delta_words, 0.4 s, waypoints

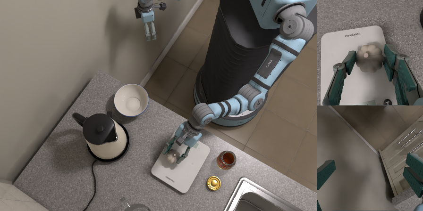R -74 1185 806, 0 100 0, 23 0 -97, 120. L 35 1209 228, -44 76 -48, -75 0 67, 53. Camera 1280, -2 94 34, 100 2 0

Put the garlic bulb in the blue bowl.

R away 1 tipaway 0 L left 41 up 38 away 53 cw 2 close 10
